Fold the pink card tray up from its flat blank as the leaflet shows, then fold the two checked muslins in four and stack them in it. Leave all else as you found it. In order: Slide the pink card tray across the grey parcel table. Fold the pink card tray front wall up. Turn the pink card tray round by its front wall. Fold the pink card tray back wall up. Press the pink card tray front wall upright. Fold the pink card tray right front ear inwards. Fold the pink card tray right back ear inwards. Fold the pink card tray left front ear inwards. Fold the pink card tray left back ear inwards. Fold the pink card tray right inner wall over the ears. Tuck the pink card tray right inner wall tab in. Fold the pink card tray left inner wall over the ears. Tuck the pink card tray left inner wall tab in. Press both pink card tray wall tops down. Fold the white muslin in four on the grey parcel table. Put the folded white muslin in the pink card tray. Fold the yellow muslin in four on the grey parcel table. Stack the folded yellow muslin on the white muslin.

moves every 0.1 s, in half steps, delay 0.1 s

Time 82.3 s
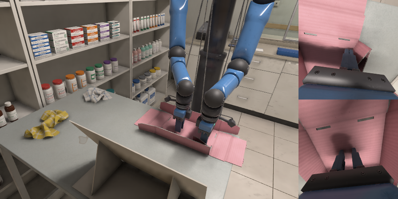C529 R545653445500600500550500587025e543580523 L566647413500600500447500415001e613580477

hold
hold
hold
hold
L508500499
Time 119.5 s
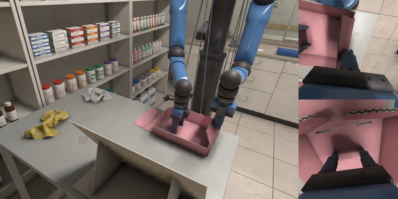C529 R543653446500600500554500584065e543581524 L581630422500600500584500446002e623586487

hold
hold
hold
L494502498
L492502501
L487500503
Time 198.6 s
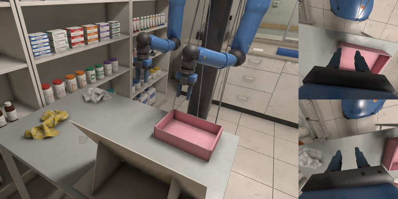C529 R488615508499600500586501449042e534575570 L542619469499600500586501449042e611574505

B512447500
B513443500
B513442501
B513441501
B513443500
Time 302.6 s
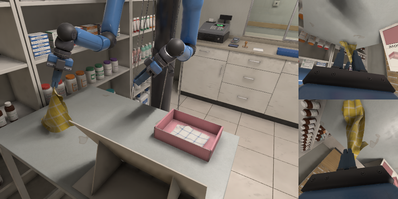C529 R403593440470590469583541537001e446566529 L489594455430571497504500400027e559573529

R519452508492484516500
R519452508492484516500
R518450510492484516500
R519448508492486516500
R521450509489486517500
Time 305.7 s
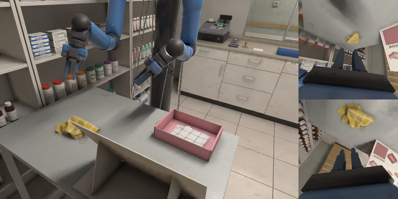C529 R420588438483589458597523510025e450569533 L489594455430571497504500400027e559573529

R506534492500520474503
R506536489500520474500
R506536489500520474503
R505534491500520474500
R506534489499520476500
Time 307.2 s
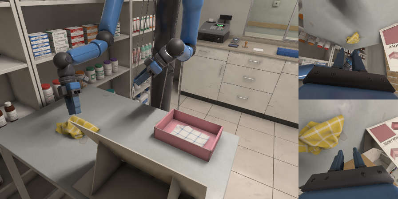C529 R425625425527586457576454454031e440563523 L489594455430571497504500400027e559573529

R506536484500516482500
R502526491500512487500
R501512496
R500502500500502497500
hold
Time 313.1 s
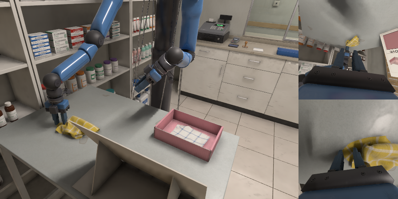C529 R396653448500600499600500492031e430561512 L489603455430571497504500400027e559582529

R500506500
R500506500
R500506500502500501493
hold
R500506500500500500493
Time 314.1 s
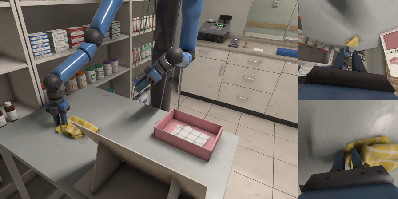C529 R396654447500600499600500492024e430560511 L490603455430571497504500400027e559582529

hold
hold
hold
hold
R499506502502500501494
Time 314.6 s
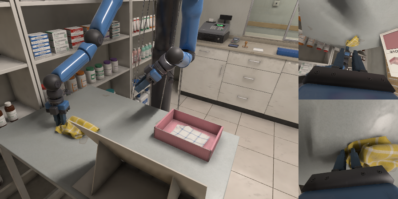C529 R396654447500600499600500492013e430560511 L490603455430571497504500400027e559582529

hold
R500506503500500500494
R500506503500500500494
R500506503500500500495
hold
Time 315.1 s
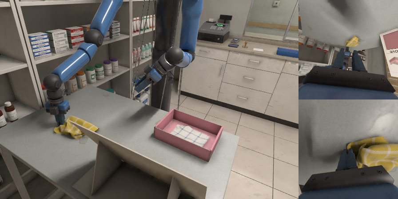C529 R396654447500600499600500492002e430560511 L489603455430571497504500400027e559582529

hold
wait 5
R499500504e498494496 L500496500
R499486504e498478496 L498482499e500482500
R499470502e498464496 L498468499e500468500
R500460500e498458496 L502462501e500462500
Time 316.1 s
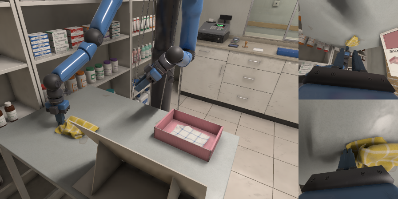C529 R396652447500600500600500492002e430556511 L489600455430571497504500400027e559578529

R502464501e500462497 L502466501e502466501
R502478501e500476497 L500478503e500478500
Re500494500 Le500494500
hold
hold
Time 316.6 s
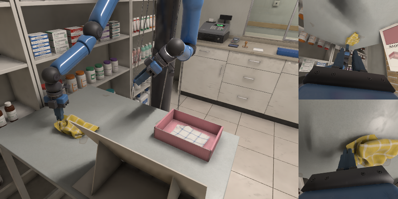C529 R396646448500600499600500492002e430551511 L489594456430571497504500400027e559573529

hold
hold
R503484500499498502500
R506470499499496504500
R509456502498494506500
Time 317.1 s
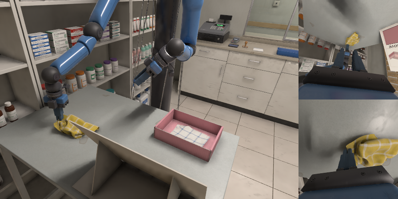C529 R396643447499600499600501493002e432554514 L489594455430571497504500400027e559573529

R510444501496492507500
R510440501495490509500
R510440501495490509500
R512440502497488510500
R512440502494486513500
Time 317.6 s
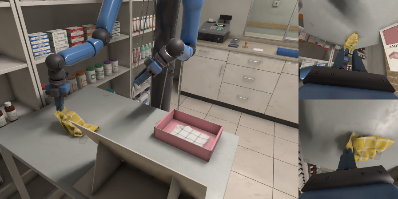C529 R399628447491599494600509501002e439562523 L489594456430571497504500400027e559573529

R513442500493484515500
R513442500493482515500
R512440502492482516500
R513440503492482516500
R514440502492484516500 L500500500
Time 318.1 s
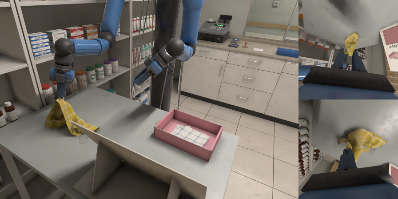C529 R403609448477596483595526518002e445567531 L489594455430571497504500400027e559573529

R513440500493484518500
R516444500493482518500
R516444500492480516500
R516446500492480516500
R517446501490482518500
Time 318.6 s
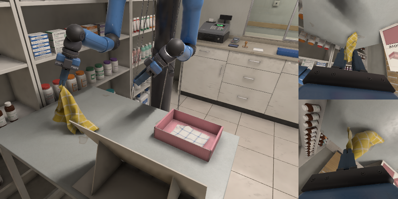C529 R407593448466589470585543531002e449570536 L489594455430571497504500400027e559573529

R518446500490482518500
R518444500490480518500
R518444500492480519500
R517444498490480518500
R517446498492482516500
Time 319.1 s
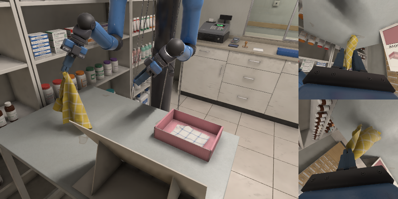C529 R412579448459580457571558540002e453572541 L489594455430571497504500400027e559573529

R518446500492482516500
R521444499492482516500
R524442499492482516500
R524440499492482516500
R524440496492482516500
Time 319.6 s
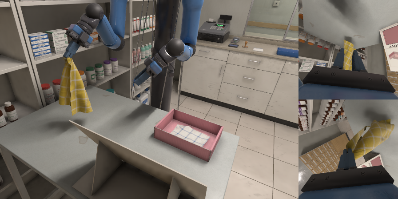C529 R418561448456568442551573546002e455572543 L489594455430571497504500400027e559573529

R524442496492484516500
R525442498492484516500
R525440498492482516500
R523442498493484515500
R520454498494486511500
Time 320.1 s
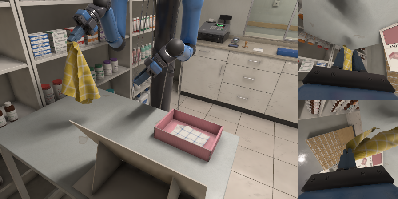C529 R425546447456557430533582547002e456572541 L489594455430571497504500400027e559573529

R514466499495490509500
R506482499
hold
R500500500
hold
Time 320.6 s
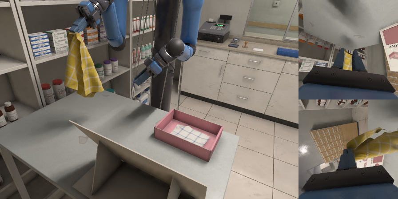C529 R427540447458553426526585546002e456571540 L489594455430571497504500400027e559573529

hold
hold
hold
hold
hold
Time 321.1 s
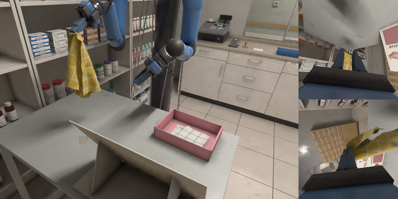C529 R427540447458553427526585546002e456571540 L489594455430571497504500400027e559573529

hold
hold
hold
hold
hold
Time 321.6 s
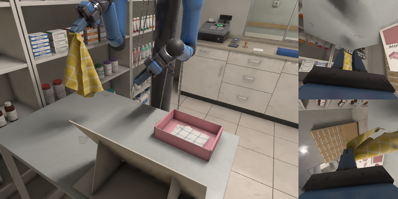C529 R427540447458553427526585546002e456571540 L489594455430571497504500400027e559573529

hold
hold
hold
hold
hold
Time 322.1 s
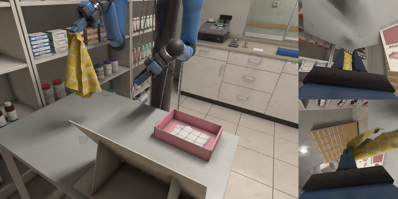C529 R427540447458553427526585546002e456571540 L489594455430571497504500400027e559573529

hold
hold
hold
hold
hold
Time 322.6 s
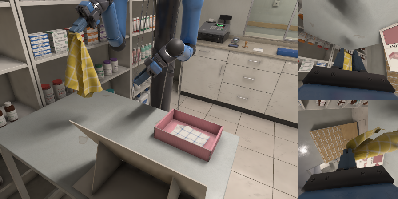C529 R427540447458553427526585546002e456571540 L489594455430571497504500400027e559573529

hold
hold
hold
R500500500500494500500 L497500497500500503500
R503500500499488502500 L493500496501502506500
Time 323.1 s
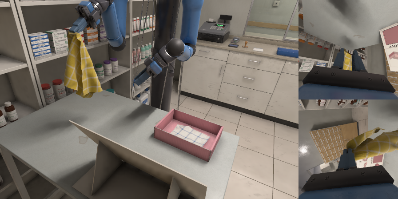C529 R427540447459553426525585547002e456571541 L489594455429570497504500400027e559573529

R503498500499482502500 L490502497501502508500
R501500498500478500500 L485502496501502511500
R501500498500478500500 L484504494501504511500
R503500500500478500500 L484502494500504513500
R503500500500476500500 L483504496501504514500
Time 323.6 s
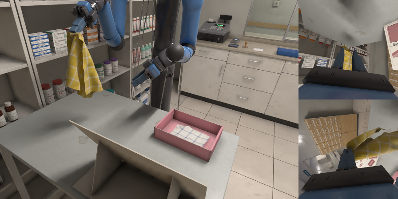C529 R428541447476553418514585551002e454572543 L485595454421562500500501400027e558573527

R503500500500476500500 L484504494501504511500
R503500500500476500500 L484502494501502511500
R503500497500476500500 L485502496500502513500
R503500497500476500500 L485504496500504513500
R503500500500478500500 L484504494503504513500
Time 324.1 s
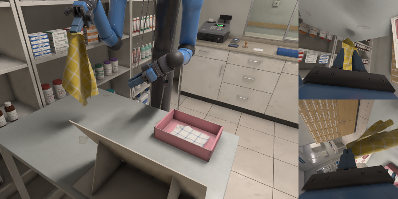C529 R429541446494553415503585552002e450572543 L481596452415553503497501400027e557574525

R503500500500478500500 L484502494503502513500
R501500498500476500500 L484502494500502513500
R501500498500476500500 L484504494500504513500
R503500500500476500500 L484504494501504511500
R504500498500476500500 L484502494501504511500
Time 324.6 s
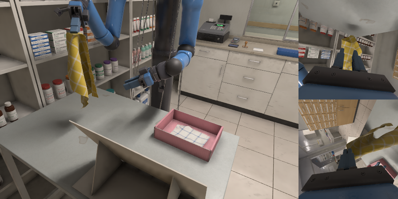C529 R429541446515552416490585552002e446571541 L475597450409541507493502400027e556574522

R503500497500478500500 L484502494501504511500
R501500498500478500500 L484504494501502511500
R503500500502476501500 L484504494500502513500
R503500500502476501500 L485502496501504514500
R503502500500478500500 L485502496503504513500
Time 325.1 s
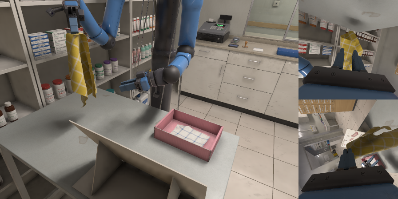C529 R430541446533553422479585549002e441569537 L471598449405530511490502401027e554575518

R503500497500478500500 L484504494501504511500
R501500498500476500500 L484504494500504513503
R503500500500476500500 L484504494500502513500
R503500500500476500500 L484502494501502511500
R504498498500476500500 L484502497501504511500
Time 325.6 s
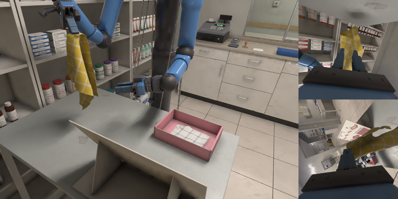C529 R430541445548553430469585543002e435566533 L467599447403520513487501401030e553575513

R504500498500478500500 L485504496501504511500
R501500498500478500500 L484504494503504513500
R501500498500478500500 L484502494501504511500
R501500498500482500500 L488502495499502510500
R503500500500486500500 L491502498499502507500
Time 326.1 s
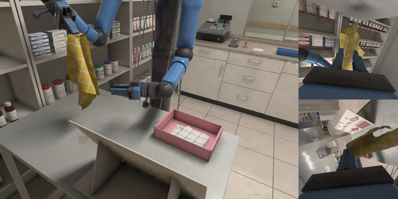C529 R431541444562553442461585536002e431562528 L462600446402508517483500401030e550575507

hold
hold
hold
hold
hold
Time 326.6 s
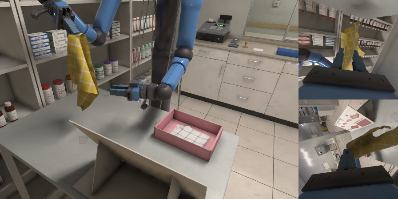C529 R431541445563553443460585535002e430562527 L462600446402507517483500402030e550575507

hold
hold
hold
hold
L500500500502500501500
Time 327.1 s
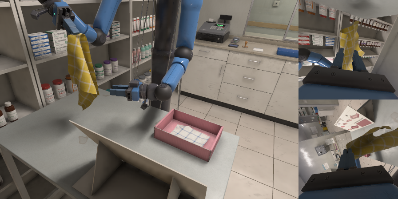C529 R431541445563553443460585535002e430562527 L462600446402507517483500402030e550575507

hold
hold
hold
hold
hold
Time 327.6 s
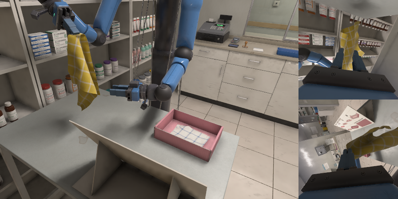C529 R431541445563553443460585535002e430562527 L462600446402507517483500402030e550575506

hold
hold
hold
hold
L499500502
L493502505
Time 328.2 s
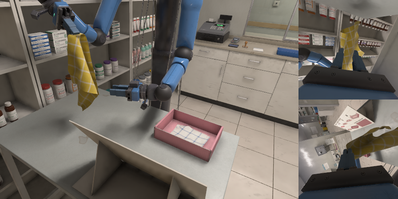C529 R431541445563553443460585535002e430562527 L462600446402507517483500402030e550575506

L486506507500502503500
L478510508502502507500
L470512508501502508500
L468512510501504508500
L468512510502504510500
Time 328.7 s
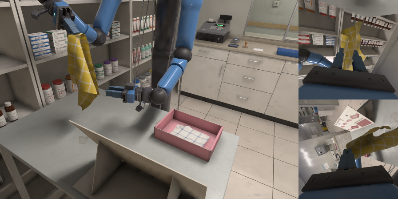C529 R431541445563553443460585535002e430562527 L455603448402501520480500402030e547574503

L468514510502502510500
L470512511502502507500
L475508511501504506500
L484506507501502506500
L492504504
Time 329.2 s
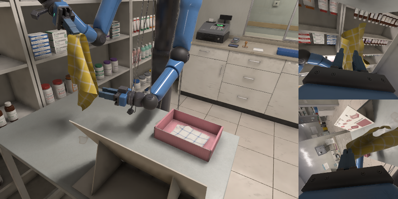C529 R431541445563553443460585535002e430562527 L447606451403493522478500402030e543573497

hold
hold
L492498504
L482498506
L474498507
